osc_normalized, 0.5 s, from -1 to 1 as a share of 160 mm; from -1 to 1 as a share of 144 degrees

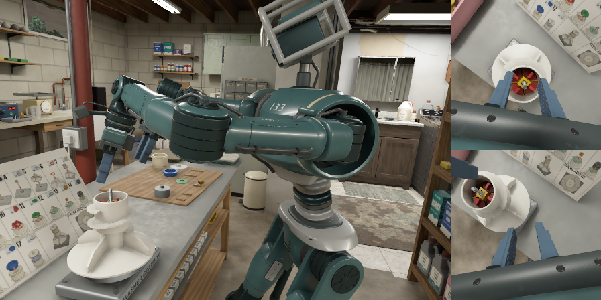R 469 -73 289, 39 16 -91, 38 -92 0, 31. L 546 56 280, 31 2 -95, 6 -100 -1, 40. Base. Camera 397 760 507, -20 -95 -22, -98 19 5

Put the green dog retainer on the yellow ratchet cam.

[0.000, 0.000, 0.000, 0.000, 0.000, 0.000, 0.44, 0.001, -0.095, 0.036, -0.029, -0.077, -0.271, 0.28, 0.000, 0.000, 0.000]
